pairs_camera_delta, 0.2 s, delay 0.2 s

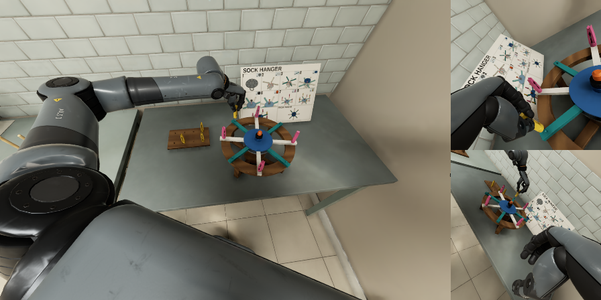R 521 64 313, 0 58 82, -53 -69 49, 38, tips 17 20 124, 26 74 124, 6 74 124, -13 40 67. L 47 -187 678, 3 56 83, -81 50 -31, 1, tips 17 -38 123, 24 -54 124, 6 -59 125, -14 -43 57. Base. Camera 1444, 0 -58 -81

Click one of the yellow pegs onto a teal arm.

R: position x=+0 y=+0 z=+0 grip=+1 thumb thumb_x=+0 thumb_y=-1 thumb_z=+0 index index_x=+0 index_y=+0 index_z=+0 middle middle_x=+0 middle_y=+0 middle_z=+0 ring ring_x=+0 ring_y=+0 ring_z=+0 | L: position x=-1 y=+11 z=+7 rotation rx=+2.7 ry=-0.2 rz=-0.3 grip=-1 thumb thumb_x=+0 thumb_y=-15 thumb_z=-6 index index_x=+0 index_y=+6 index_z=-2 middle middle_x=+0 middle_y=+11 middle_z=-5 ring ring_x=+0 ring_y=+0 ring_z=+0 | base forward=+0 left=+0 turn_left=+0.0
